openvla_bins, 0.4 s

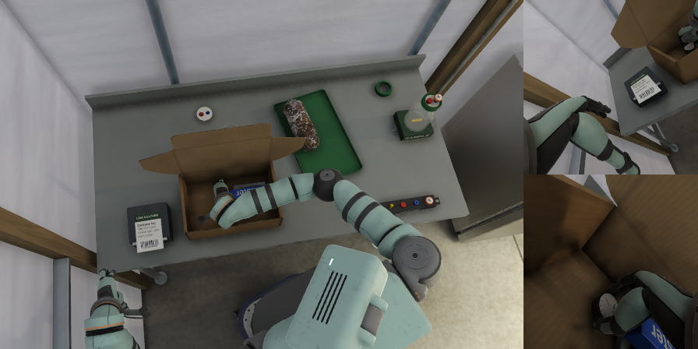R -131 75 1317, -3 34 94, -16 -93 33, 40, tips 13 14 104, 18 66 106, 4 67 105. L -361 293 1033, -4 34 94, 47 83 -29, 81, tips 13 10 103, 18 -89 104, 3 -89 105. Base. Camera 1283, 4 -35 -94

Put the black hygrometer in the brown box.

128 128 126 128 128 128 140 128 121 129 128 134 128 128 132 128 128 128 128 128 128 128 255 128 128 128 128 128 128 128 128 128 128 128 128
